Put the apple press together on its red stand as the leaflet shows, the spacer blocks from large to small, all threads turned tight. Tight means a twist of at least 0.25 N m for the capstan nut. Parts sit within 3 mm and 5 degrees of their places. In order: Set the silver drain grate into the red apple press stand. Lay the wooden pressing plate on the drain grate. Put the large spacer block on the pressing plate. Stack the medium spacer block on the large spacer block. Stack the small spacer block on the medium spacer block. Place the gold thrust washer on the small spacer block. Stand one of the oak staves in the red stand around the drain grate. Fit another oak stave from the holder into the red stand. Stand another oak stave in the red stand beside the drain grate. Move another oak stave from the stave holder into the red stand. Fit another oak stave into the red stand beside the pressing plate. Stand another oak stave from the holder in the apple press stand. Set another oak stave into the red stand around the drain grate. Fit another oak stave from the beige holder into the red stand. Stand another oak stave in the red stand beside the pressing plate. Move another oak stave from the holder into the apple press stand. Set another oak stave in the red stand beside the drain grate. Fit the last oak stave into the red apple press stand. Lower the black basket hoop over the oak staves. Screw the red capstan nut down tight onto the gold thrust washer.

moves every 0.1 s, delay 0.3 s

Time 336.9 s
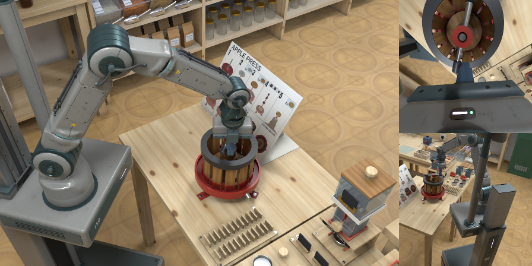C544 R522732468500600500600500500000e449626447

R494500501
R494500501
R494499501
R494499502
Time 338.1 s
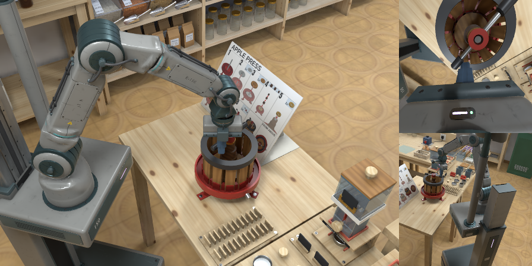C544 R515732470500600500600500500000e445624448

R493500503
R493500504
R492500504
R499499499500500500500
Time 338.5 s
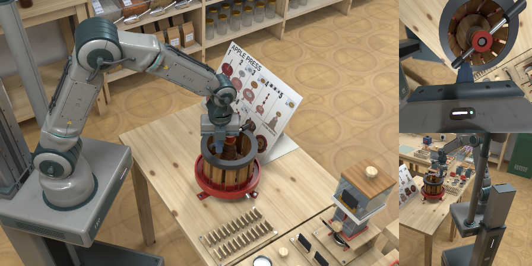C544 R513732471501600500600499499000e443623449

hold
hold
hold
hold
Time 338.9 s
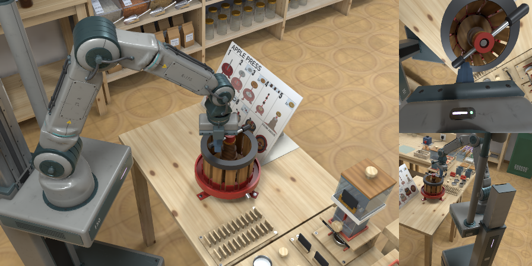C544 R513731471501600500600499499000e443623449

hold
R503499497
R506496495500500501500
R506485495
R505476497
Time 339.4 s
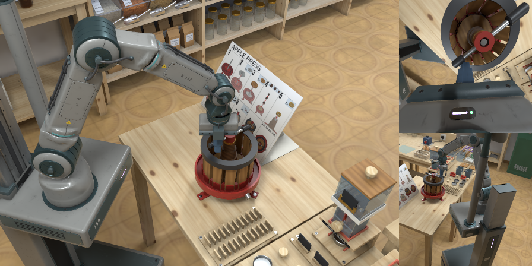C544 R513731471501600500600499500000e443623449

R502481499
R500492499
hold
R500500500
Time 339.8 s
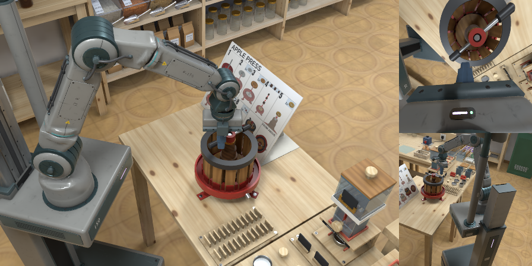C544 R515725469500600500600500500000e442623448

R500498500500500500540
R500488498500499500540
R500475495500500500540
R499462492500500499540
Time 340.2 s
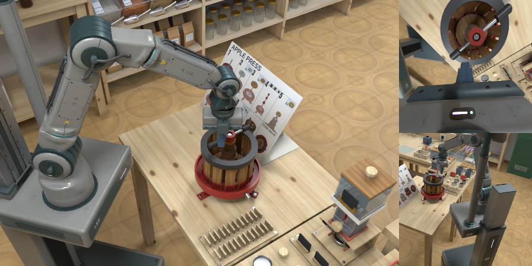C544 R515724469500600500600500499000e441622448

R500454490501500499540
R499455491501500500540
R500463492500500500530
R500479495
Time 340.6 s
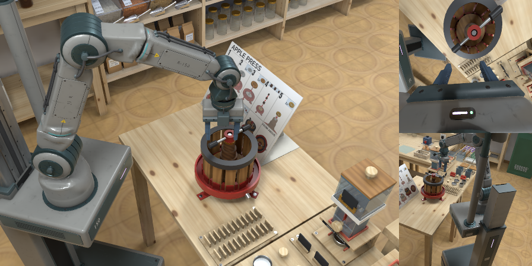C544 R515712467501600500600499500080e437620448

hold
R500499500
hold
hold
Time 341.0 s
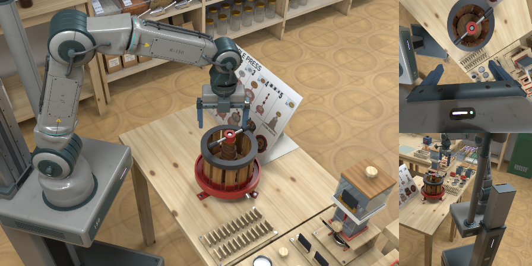C544 R515699464501600500600499500110e431618447

hold
hold
hold
hold
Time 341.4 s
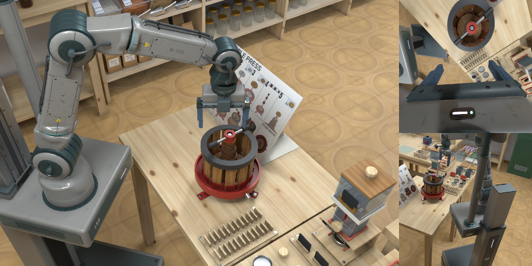C544 R515699464501600500600499500110e431618447

hold
hold
hold
hold
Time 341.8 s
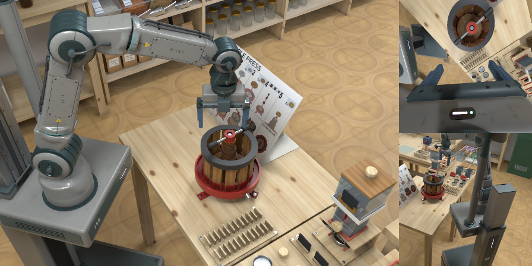C544 R515699464501600500600499500110e431618447

done
